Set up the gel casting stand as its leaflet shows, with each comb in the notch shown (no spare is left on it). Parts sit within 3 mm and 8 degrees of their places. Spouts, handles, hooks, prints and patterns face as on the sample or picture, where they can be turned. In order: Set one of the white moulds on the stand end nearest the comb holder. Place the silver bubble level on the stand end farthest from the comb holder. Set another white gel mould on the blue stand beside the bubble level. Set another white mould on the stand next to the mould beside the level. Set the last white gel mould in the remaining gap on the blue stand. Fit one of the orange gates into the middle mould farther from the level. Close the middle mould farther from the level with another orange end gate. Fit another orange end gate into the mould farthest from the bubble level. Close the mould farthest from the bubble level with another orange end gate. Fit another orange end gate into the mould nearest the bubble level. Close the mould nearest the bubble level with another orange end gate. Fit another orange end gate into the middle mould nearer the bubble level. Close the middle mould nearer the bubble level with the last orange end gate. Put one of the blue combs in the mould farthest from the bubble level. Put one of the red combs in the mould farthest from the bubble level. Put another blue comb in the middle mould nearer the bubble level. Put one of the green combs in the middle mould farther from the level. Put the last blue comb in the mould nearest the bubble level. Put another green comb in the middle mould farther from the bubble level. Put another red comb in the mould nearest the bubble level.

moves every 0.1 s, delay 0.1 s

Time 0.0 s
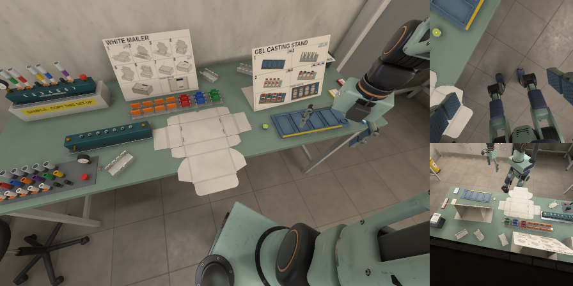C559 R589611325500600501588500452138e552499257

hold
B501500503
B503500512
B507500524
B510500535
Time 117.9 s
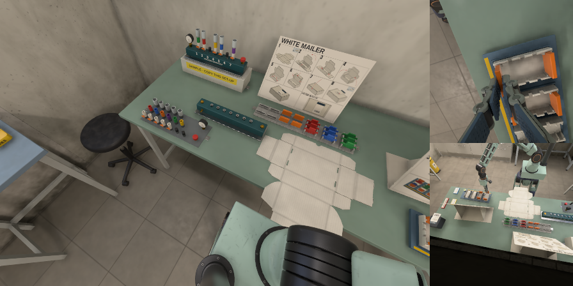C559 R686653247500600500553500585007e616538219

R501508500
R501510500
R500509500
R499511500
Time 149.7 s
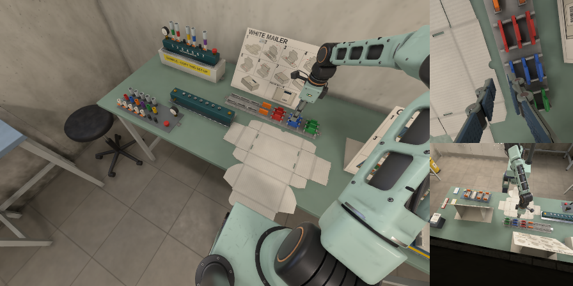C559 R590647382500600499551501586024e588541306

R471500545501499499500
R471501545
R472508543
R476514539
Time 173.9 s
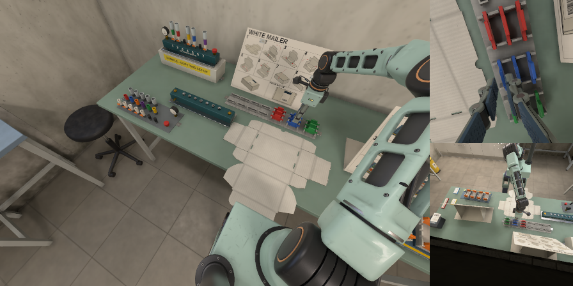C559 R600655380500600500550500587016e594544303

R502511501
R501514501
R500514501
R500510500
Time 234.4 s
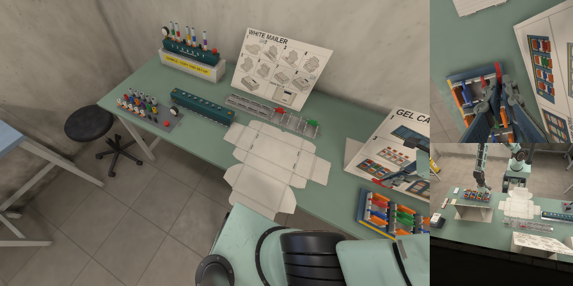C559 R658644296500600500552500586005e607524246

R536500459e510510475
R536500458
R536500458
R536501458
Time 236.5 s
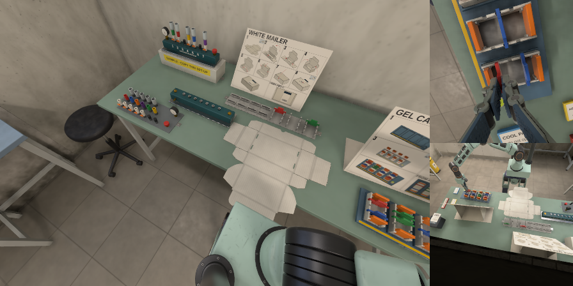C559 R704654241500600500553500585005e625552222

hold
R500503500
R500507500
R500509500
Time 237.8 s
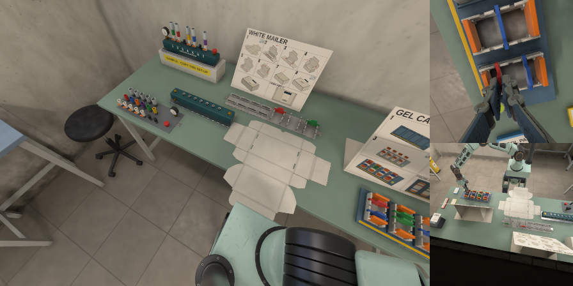C559 R704659241500600500553500585005e626555223

hold
R500501500500500500510
R500501500500500500504
R500497500
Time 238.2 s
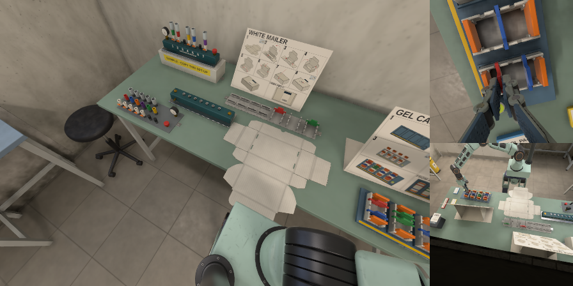C559 R704659241500600500553500585010e626555223

R500488500
R500477499
R501465499
R502456499500500500540
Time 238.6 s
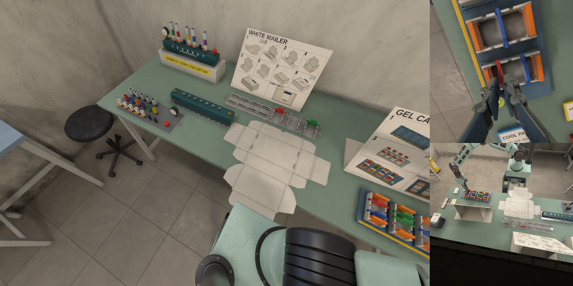C559 R704652241500600500553500585010e624552223

R504452498500500500540
R505456497500500500540
R504466497500500501540
R503478498500500501540
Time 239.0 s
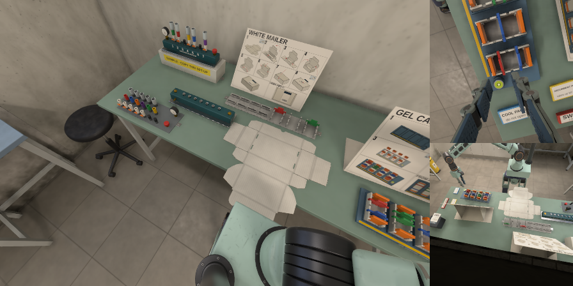C559 R705631240500600500553500585049e621544224

R502490499500500500540
R501498500500500500540
R500501500500500500532
hold
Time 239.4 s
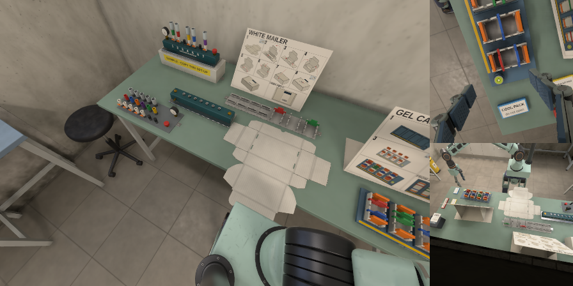C559 R706629239500600500553500585099e621544224

hold
hold
hold
hold
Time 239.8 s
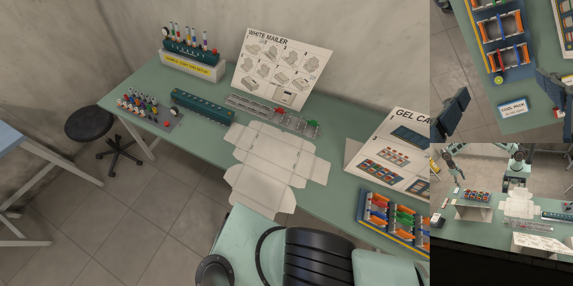C559 R706629239500600500553500585110e621544224

hold
hold
hold
hold
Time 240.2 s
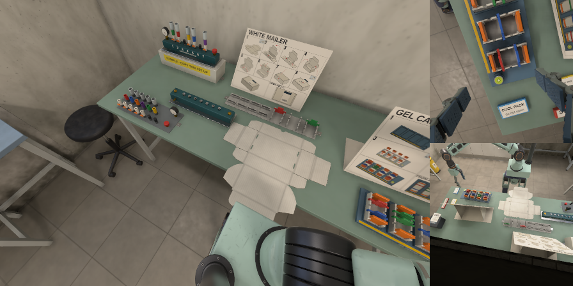C559 R706629239500600500553500585110e621544224

done
